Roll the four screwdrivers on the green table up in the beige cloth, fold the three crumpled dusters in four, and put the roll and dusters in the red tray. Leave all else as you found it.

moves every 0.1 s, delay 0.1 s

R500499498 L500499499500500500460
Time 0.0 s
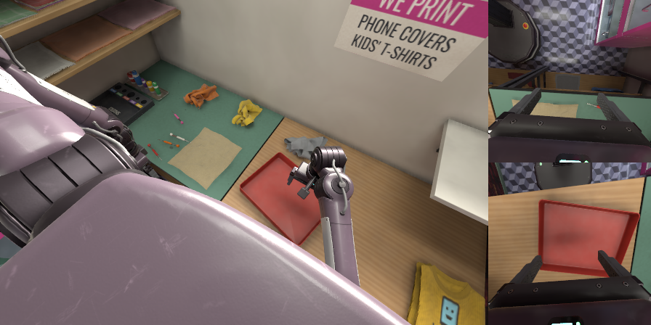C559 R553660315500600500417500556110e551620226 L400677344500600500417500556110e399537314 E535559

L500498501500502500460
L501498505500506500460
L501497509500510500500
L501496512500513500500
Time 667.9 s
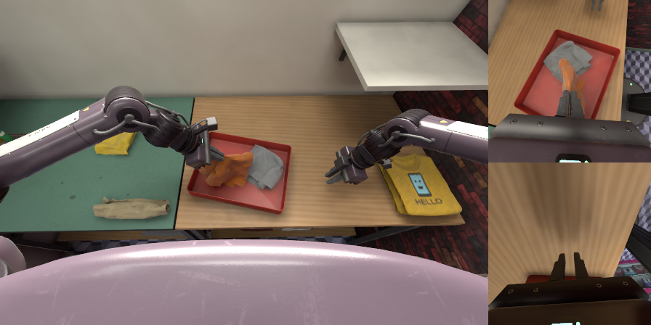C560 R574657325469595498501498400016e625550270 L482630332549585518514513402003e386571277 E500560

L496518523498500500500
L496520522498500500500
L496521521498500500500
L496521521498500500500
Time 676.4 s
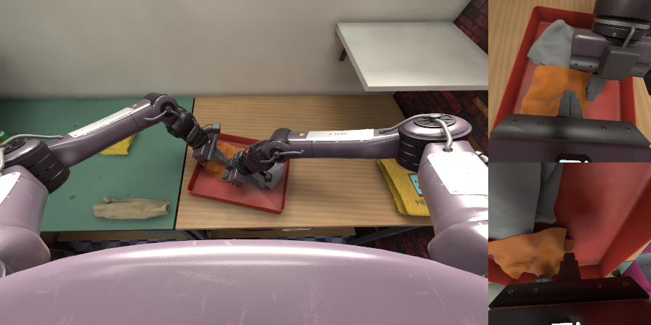C560 R481664329442581510481498402000e586572303 L483656342555583491485500401000e402578290 E500560

R500505499 L505512498501502501500
R500503499 L505511498
R500503499 L505511499
L504512499
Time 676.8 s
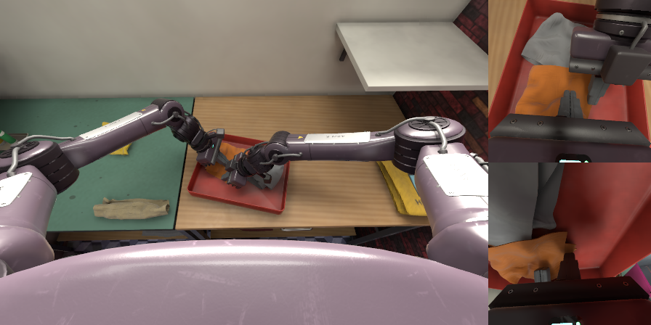C560 R481666329442581510481498402000e585574302 L485661342554584491483500401000e405580291 E500560

R501501499 L503512499
L503508499
L502505499
hold
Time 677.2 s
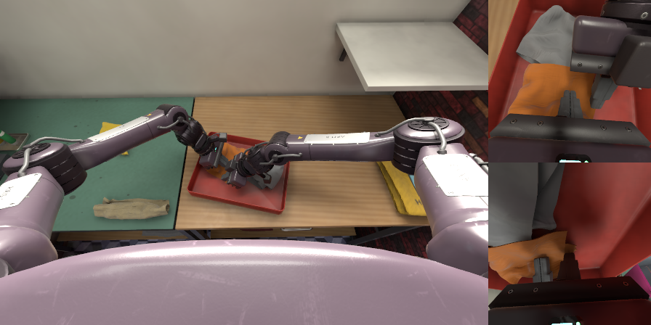C560 R481666330442581510481498402000e584574302 L487666342554584491483500401000e407582292 E500560

hold
hold
L499501499
L496501500
L493502501500500502500
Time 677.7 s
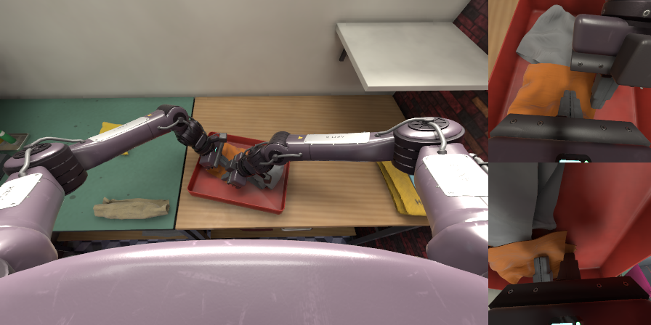C560 R481666330442581510481499402000e584574302 L487666342554584491483500401000e408582292 E500560

L490502501500500504500
L489502501501500504500
L489502501501500504500
L489502501501499505500
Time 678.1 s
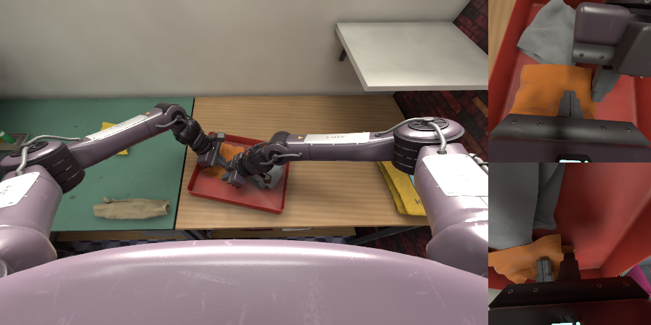C560 R480666330442581510481499402000e584574302 L483666343551586492483500401000e407581292 E500560

L489502502501499505500
L491502501500500504500
L494502500500500503500
hold
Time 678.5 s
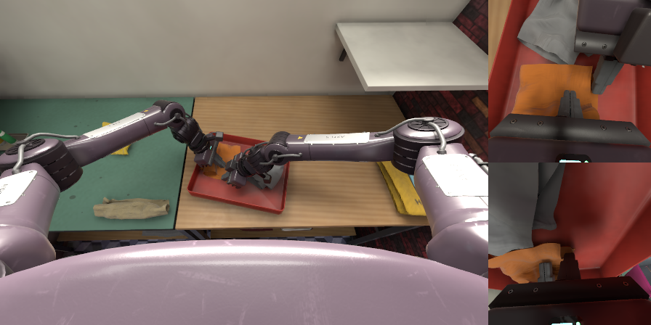C560 R480666330442581510481499402000e584574302 L480666344546588492483500401000e406580293 E500560

hold
hold
L497495499
L496489499
R501497498 L497481499
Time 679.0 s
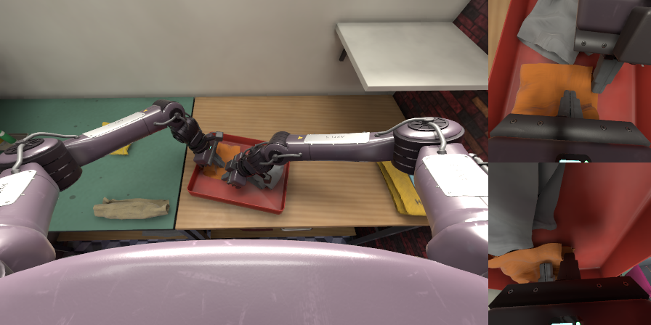C560 R480666330442581510481498402000e584574302 L479666344546589492483500401000e406579292 E500560

R502493498e500494502 L497476499
R504486498e504490502 L496474499
R506480498e508488501 L494475499
R510478496500500497500 L492477500500498500500
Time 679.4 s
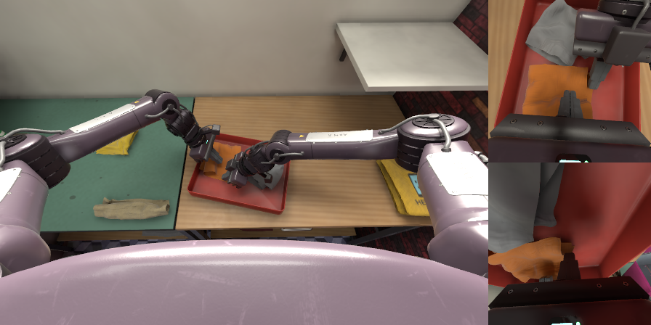C560 R481663329442581510481498402000e586572302 L477657344545589493484500401000e403575291 E500560

R512478495499500494500 L491479502500495500500
R515481493498500492500 L491482504500494500500
R518484491498500492500 L490485506500495499500
R520485491498500493500 L490488508500495499500
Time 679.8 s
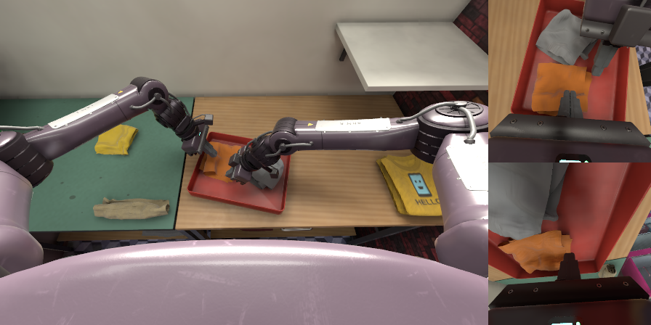C560 R487654327449585509481499402000e589565303 L473647345546589495490500401000e398572290 E500560

R520487491499500493500 L491491508500495500500
R515490492499500495500 L494495506500497500500
R510495494499500497500 L496497503500498499500
R505498497
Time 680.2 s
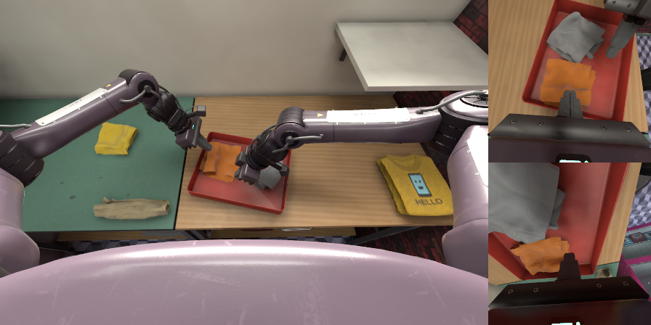C560 R495649324457590507480499402000e593559303 L469644349547588498496500400000e396570289 E500560

hold
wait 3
L501500499
hold
hold
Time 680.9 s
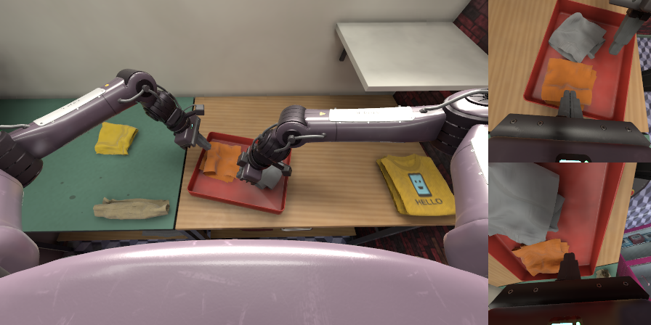C560 R496648323458591507480498402000e593559303 L469643349547588499497500400000e396570288 E500560

L501499499
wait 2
R503500500 L506499497500501500500
R507501501 L513500495500503499500
R510503501 L519502493500505498500
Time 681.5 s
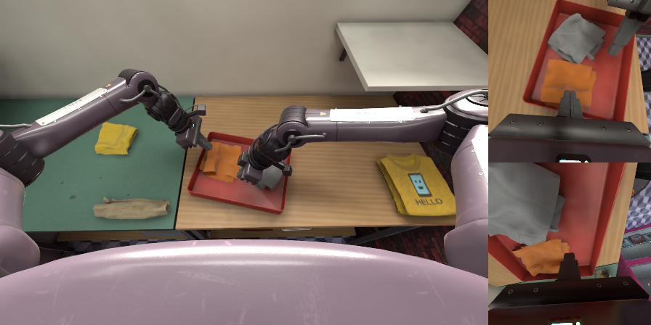C560 R497648324458591507481498402000e594559302 L471643349548588498496500400000e397570289 E500560

R511504502 L523503492499507497500
R512506502e504497498 L525505492499508497500
R511507502e503499498 L525506492500508497500
R509508503 L523508493500507497500
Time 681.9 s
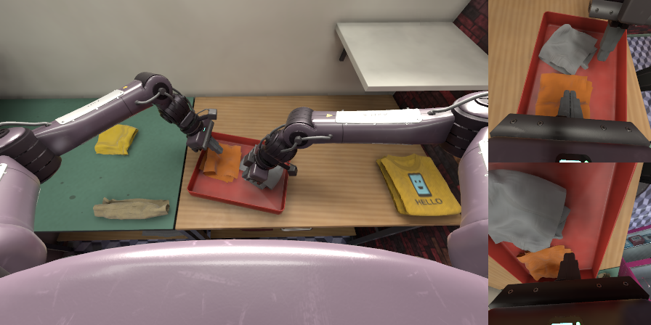C560 R501651325458591507481498402000e596558301 L481646346551586492485500401000e401572292 E500560

R507510502 L522509494499507497500
R506512501 L522511495499508496500
R504512501 L521512497500508496500
R502514501 L520514498500505498500
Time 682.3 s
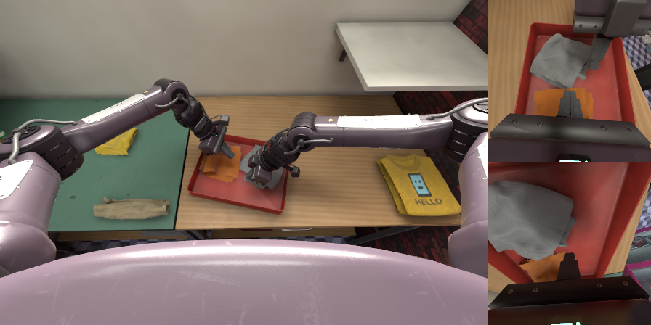C560 R504656326458591507480498402000e597560300 L491651344554583485473500404000e409575296 E500560

R500517500 L518515498500502499500
R500517500 L516517498
R500516500 L513519499
R500513501 L511521499
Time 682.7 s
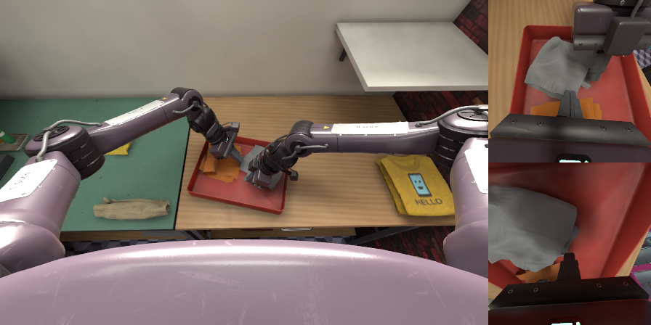C560 R504664327458591507480498402000e596564300 L498658344555582483470500405000e416578299 E500560

R500510500 L509521499
R500505500 L505516498
R500502500 L503509498
L501504499
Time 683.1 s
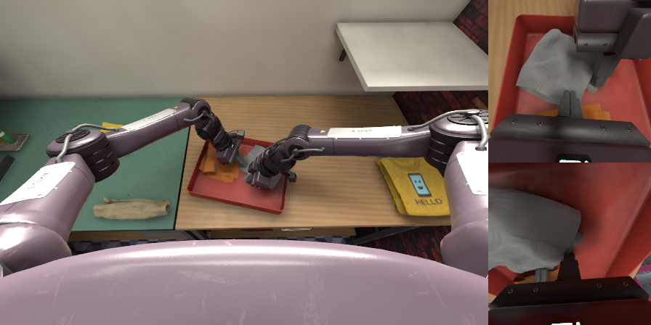C560 R504667327458590507481498402000e594567300 L502666344555582483470500405000e422581299 E500560

hold
hold
L500502498
L502502497
L503502495
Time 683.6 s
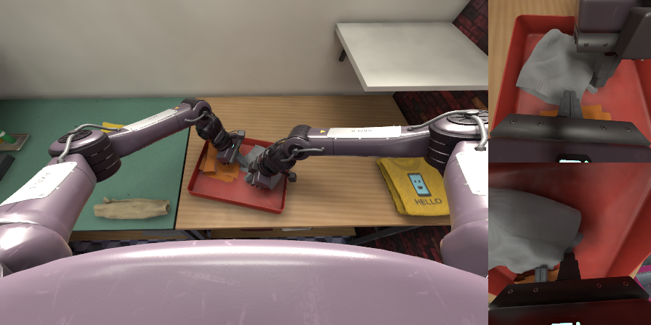C560 R504667328458590507480498402000e594567300 L502666344555582483470500405000e423582300 E500560

L505502493
L505502493
L505502493
L504502494
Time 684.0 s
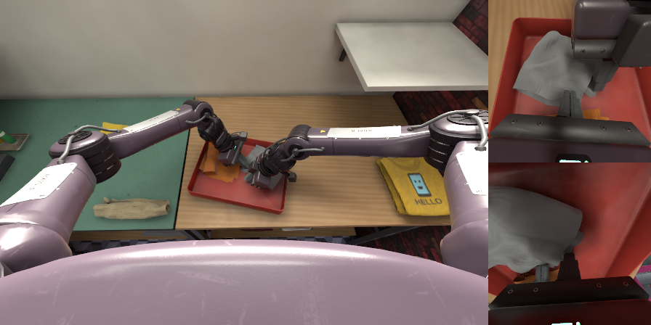C560 R504667328458591507480498402000e594567300 L504666343555582483470500405000e423582300 E500560

L504502494
L504502494e503498503
Le503496504
L500502497
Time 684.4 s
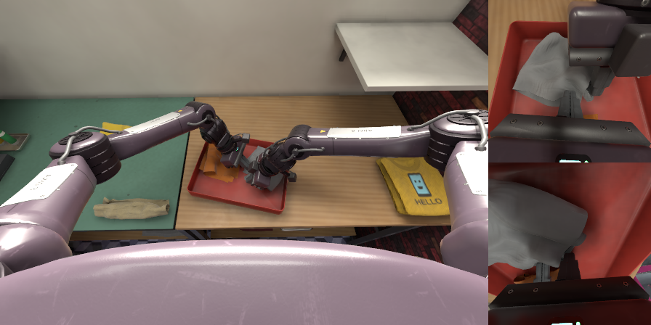C560 R504667328458591507480498402000e594567300 L506666341555582483470501405000e423582300 E500560

hold
hold
L499495497
R500499499 L497487497
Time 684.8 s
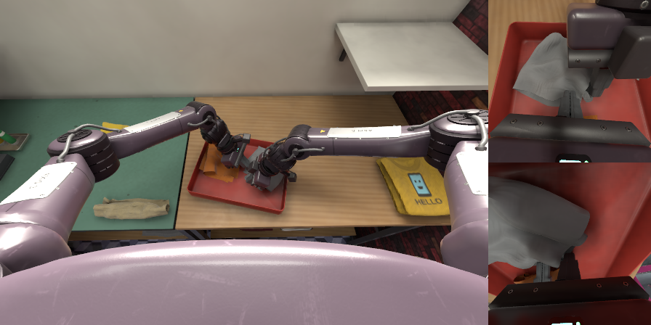C560 R504667328458591507481498402000e594567300 L506666341555582483470500405000e422581300 E500560

R501495498 L494478500
R501488497e501491502 L491473501
R501480495 L487473501
R502476492500499499500 L484475502
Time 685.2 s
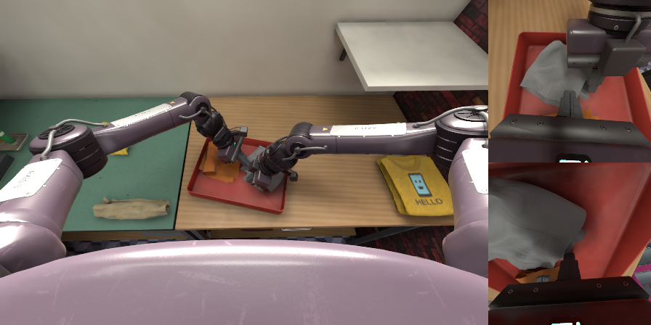C560 R504663327458591507480498402000e595565300 L503656340555582483470500405000e418578299 E500560

R507475489499500497500 L482477504500496502500
R510475488499500496500 L482480505501491504500
R514478486499500495500 L482484506501490504500
R517481485499500495500 L483487506501491503500
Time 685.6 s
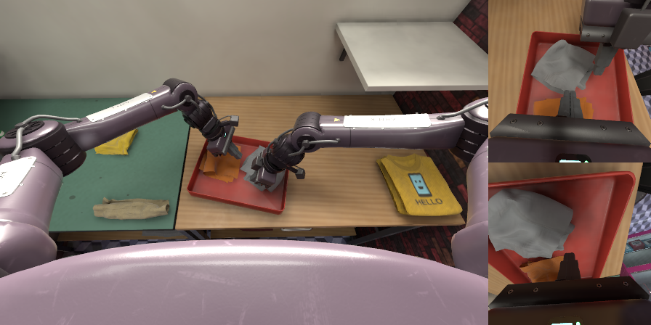C560 R507654323461592506481498402000e599559298 L496648343553584487477500403000e410573297 E500560

R519482485499500496500 L485491505500492503500
R519484485499500496500 L486493505500493503500
R515489488 L490496504500495502500
R510494492499500498500 L494498503501497501500
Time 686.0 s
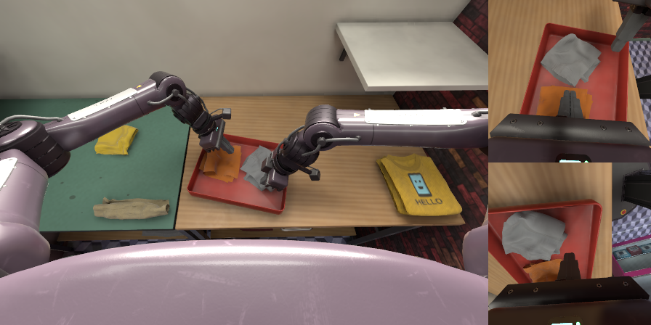C560 R516645316468595505480499402000e605553295 L488643346550586495490500400000e405571295 E500560

R505497496e501496500 L497499501
Re499495502 L499500499500500500500
hold
hold
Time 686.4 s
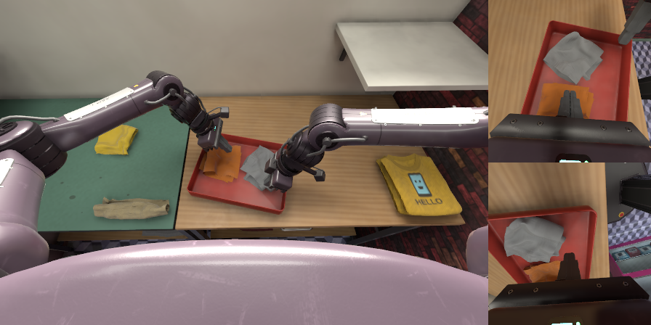C560 R518644315469595504480498402000e607552294 L487643347550587496492500400000e404571295 E500560

hold
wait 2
R499500498
hold
hold
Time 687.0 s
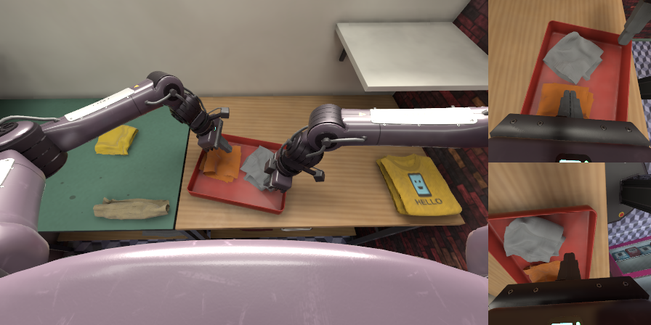C560 R518645315470595504480498402000e606551294 L487644346550587496492500400000e404571295 E500560

hold
R503499499 L494497501500496500540
R505499500501499500500 L488495504500491500500
R508498500 L482494506500487499500
R510497499500499499500 L478493507501484499500
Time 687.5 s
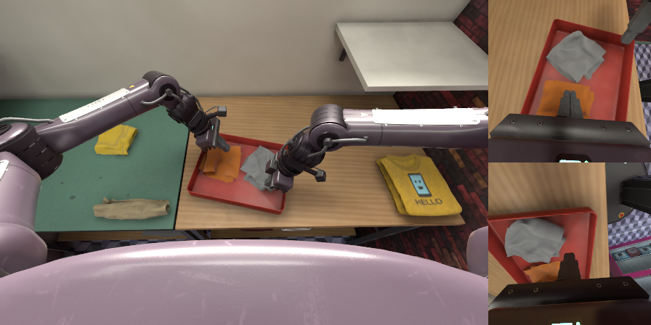C560 R519645315469595504481498402000e607551293 L485643347550587499499500400000e401571293 E500560

R510497499 L476493508501482499500
R510498500500499499500 L476494508500482499500
R511498500500499499500 L475495508500483499500
R510498499500499499500 L475495509500483500500
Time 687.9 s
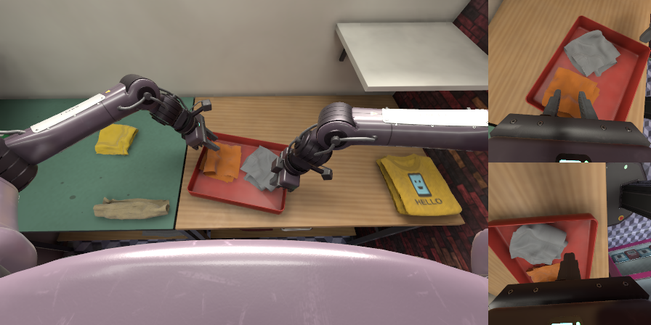C560 R524644315471595504482499402000e610550291 L475640351550586513525500403040e393571286 E500560

R510498499500499499500 L475495509500482500500
R510498500 L475495509501482499500
R510498500500499499500 L474497508501483499500
R510498499 L474497509501483500500
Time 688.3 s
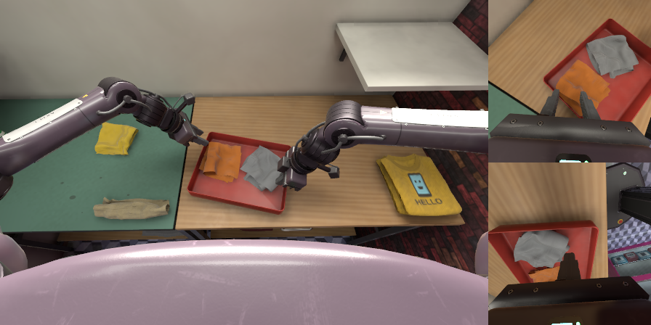C560 R528643316472596504483499401000e613550288 L463638356545585526550500413040e387570279 E500560

R509498499500499499500 L474498509500483500500
R510498500 L475498509500483499500
R510498500500500499500 L473498509500482500500
R509498499500500499500 L473499508500482500500
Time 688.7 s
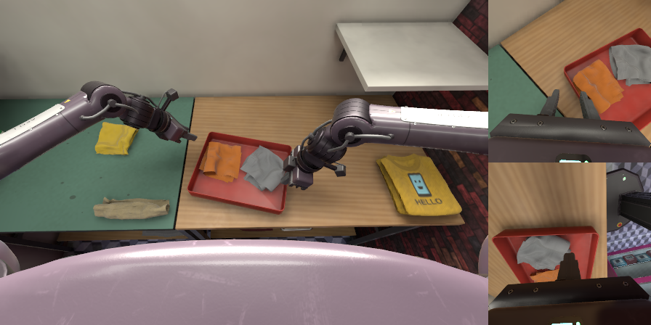C560 R532642316473596503485499401000e615549286 L451637360537585537571500430040e383568273 E500560

R509498499501499499500 L473500508500483500500
R509498500501499499500 L472500509500483501500
R509498500500499499500 L472500510500482501500
R509499500 L472501509500482501500
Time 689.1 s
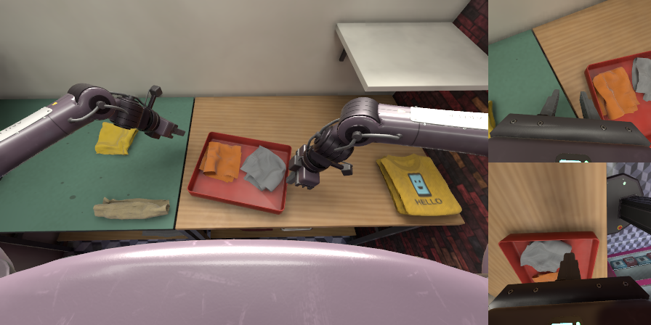C560 R536642316474597503486500401000e617548284 L439637364525585546588500452040e381568270 E500560

R509499500500500499500 L471502508500483501500
R508498499500499499500 L471502509500483501500
R507498499 L470503509500482501500
R508499500 L471503509500483501500
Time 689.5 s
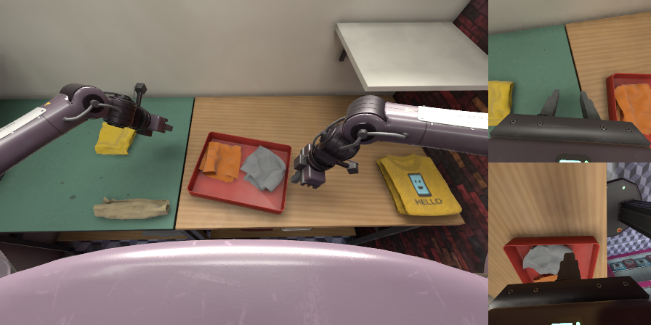C560 R540641316476597503487500401000e618548281 L426639369511586550597501477040e380568269 E500560

R509499500500500499500 L470503509500483501500
R509499499500499499500 L470503510500482501500
R508499499500499499500e500496498 L470505510500482501500
R509499499 L471505510500483501500
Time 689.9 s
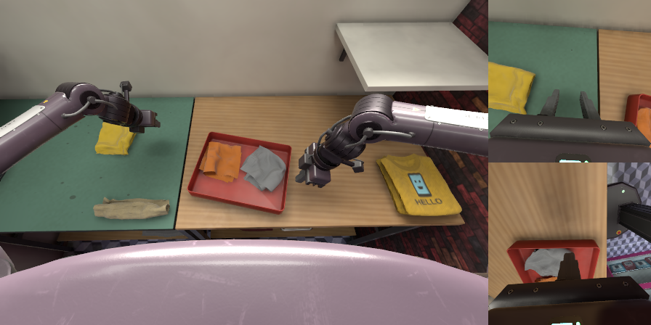C560 R544641317476597503488500401000e620548279 L412641373496586551600502505040e381569271 E500560

R509498500500499499500 L470505510500483501500
R509499499 L470506511500483501500
R509500499500499499500 L469513511499482501500
R510500499 L469519512499483502500
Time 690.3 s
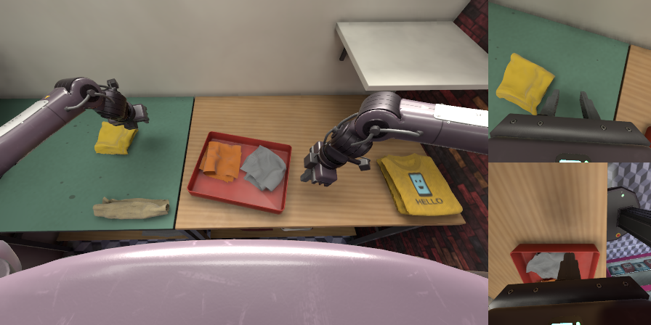C560 R547640317478597502489500401000e621546277 L398643378482586548595503531040e384570275 E500560

R510500500500499499500 L468527513499483502500
R510501500 L470531513499483502500
R508501499 L478525510499488502500
R505500499 L487514505500493501500
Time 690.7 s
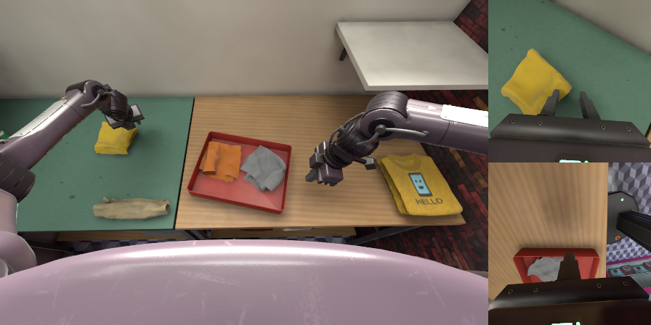C560 R552640317479598502490500400000e623546275 L384655384468587539583506555040e394575284 E500560

L494506501
R500499498501500499500 L498501499500499500500
L500499498
hold
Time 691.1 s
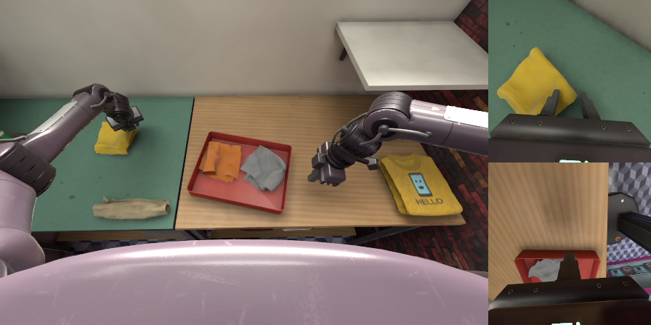C560 R553640317480598502490500400000e623546274 L380659386465587536579507561040e398576287 E500560

hold
hold
L501502499
L501505499
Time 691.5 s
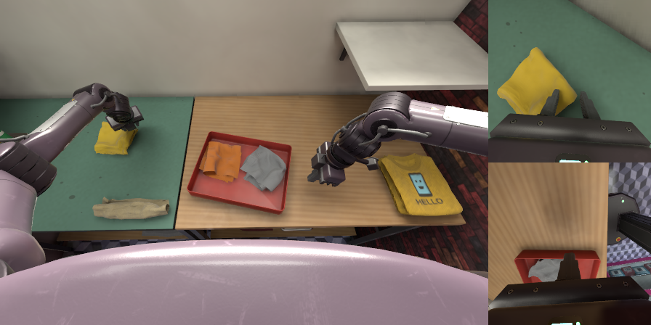C560 R553640317480598503490501400000e623546274 L380659386465587536579507561040e398576287 E500560

L501509499
L501511500
L501512500
L501512500
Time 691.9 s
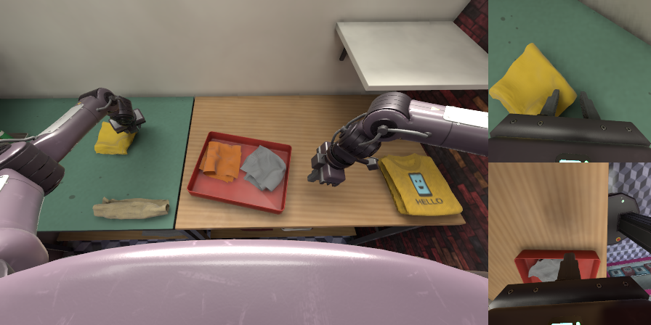C560 R553640317480598503490501400000e623546274 L380664386465587536579507561040e400578288 E500560

L501509499
L501504499
L501502499
L501502499
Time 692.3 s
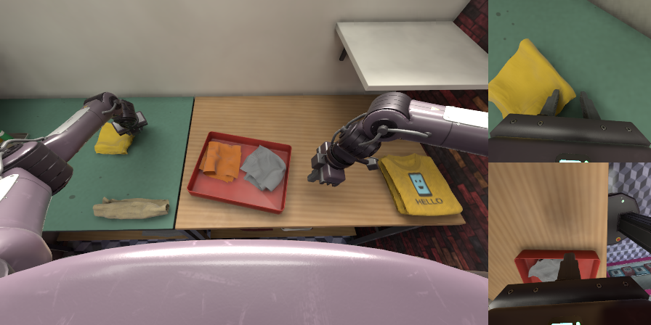C560 R553640317480598503490501400000e623546275 L380667387465586536579507561040e402579290 E500560

R500500500
hold
L501502498500500500493
L500502498
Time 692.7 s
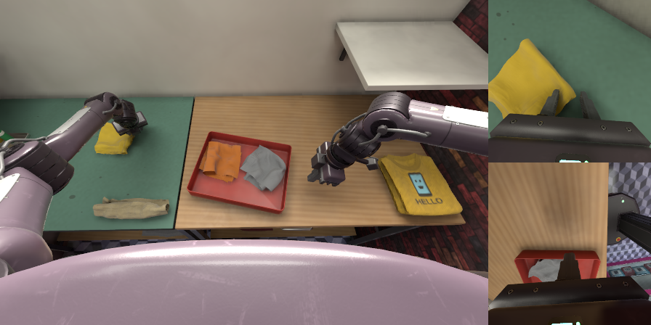C560 R553640318480598503490501400000e623546275 L380667387464586536579507561040e403579290 E500560

L499502497500501499493
L498502496
L497502496500500499493
L496502495
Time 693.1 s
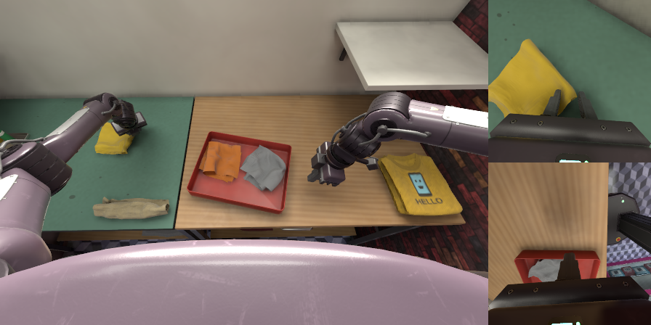C560 R553640318480598503490501400000e623546275 L379667386464586536579508561028e402579290 E500560

L497502495500500499493
L496502495
L498502496500500500493
L498502496500500500500
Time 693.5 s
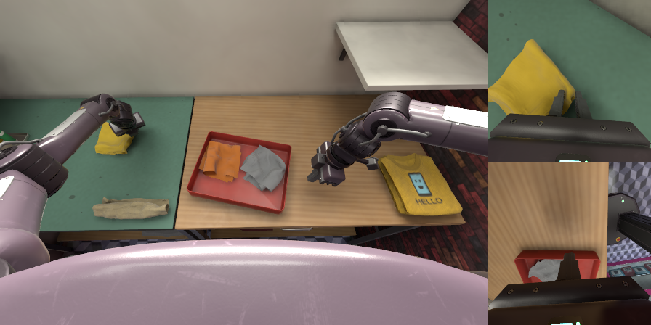C560 R553640317480598503490501400000e623546275 L378667386464586536579507561015e401579289 E500560

L500503497500500499494
hold
L500503497499500500497
hold
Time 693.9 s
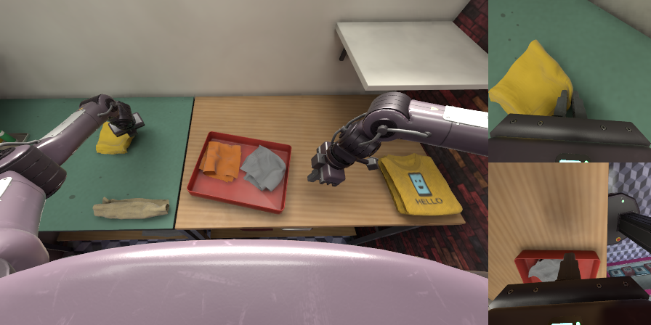C560 R553640317480598503490501400000e623546275 L378667386465586537579506561009e400579288 E500560

L501503497499501499497
hold
hold
hold
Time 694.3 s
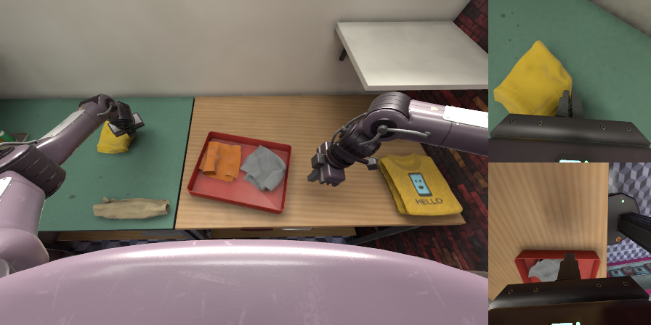C560 R553640318480598503490501400000e623546275 L377667385465586537579507561004e400579288 E500560

L500493497501500498500
L499482496502500496500
L496468495505500493500
L494459493507500492500
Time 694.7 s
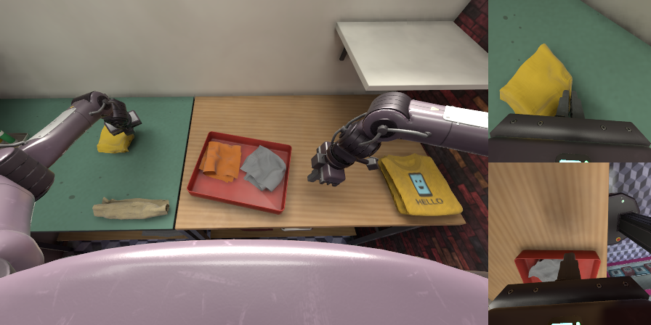C560 R553640317480598502490500400000e623546274 L377662384468587539580502561003e397578285 E500560

L490456491507500493500
L489457491508499494500
L488458491509499494500
L489458491509500494500
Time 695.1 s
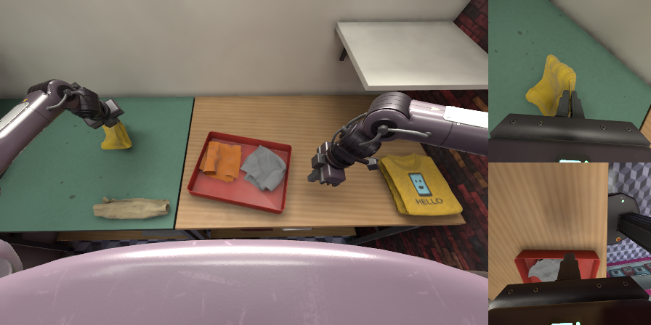C560 R553640317480598503490501400000e623546274 L373645382476585548579488561003e384571274 E500560

L494457492508502494500
L500456493508503495500
L506456494508505496500
L511457495508506496500
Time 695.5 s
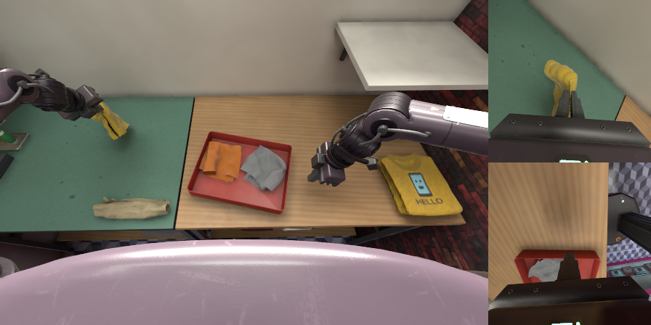C560 R553640317480598503490501400000e623546274 L371624378485578560579473555003e377564262 E500560

L517460495508508497500
L521467494508510498500
L521478494505512501500
L521488494502514505500
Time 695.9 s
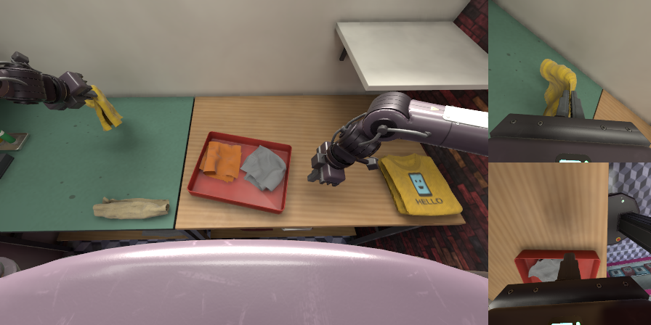C560 R553640318480598503490501400000e623546275 L378608376496571570584464541003e372557253 E500560

L523493495502514507500
L525495495501514507500
L527496494501515507500e500496501
L528495494501515507500
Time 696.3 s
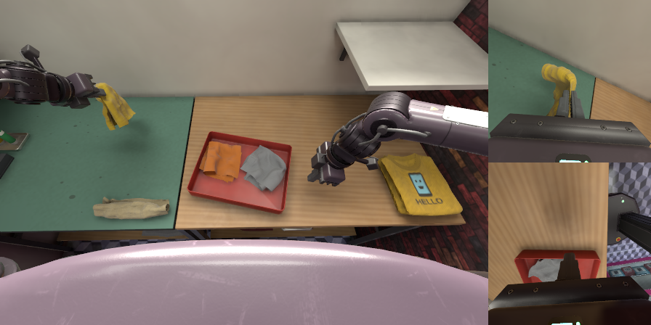C560 R553640318480598503490501400000e623546275 L389606374505570571594473520003e372555251 E500560

L529495494501515507500
L531497494501515507500
L531497495501515507500
L531497494501515507500
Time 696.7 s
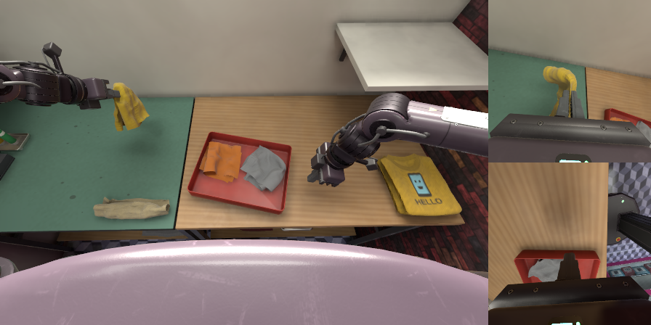C560 R553641317480598503490501400000e623546275 L402605372513570570599484498003e372555251 E500560

L530496493501515507500
L530497493501514508500
L530498492501514507500
L528498492501515507500
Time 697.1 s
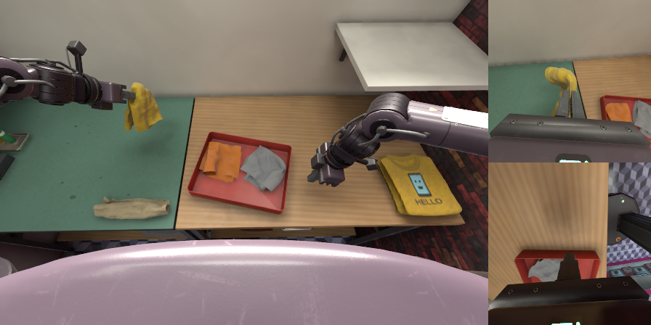C560 R553641318480598503490501400000e623546275 L415604370520571567597495475003e372556253 E500560

L527497491501516506500
L527498490500516505500
L526498489500515504500
L526498487500516504500
